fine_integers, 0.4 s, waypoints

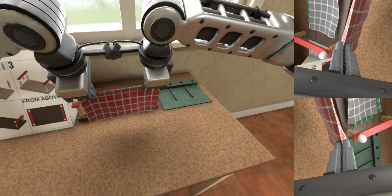R 417 8 192, 39 10 -91, 89 22 40, 2. L 374 173 192, 39 10 -91, -89 -22 -41, 2. Base. Head 2 42. Camera 123 3 407, 74 3 -67, 3 -100 0
41685,804,19174,17531,22449,4747,209,37438,17285,19214,-22012,17124,-3603,249,0,0,0,341,7344

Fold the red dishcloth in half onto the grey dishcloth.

47133,3985,19382,16436,21125,6810,0,42837,20512,19420,-20482,15961,-5096,560,1,1,2,336,7344
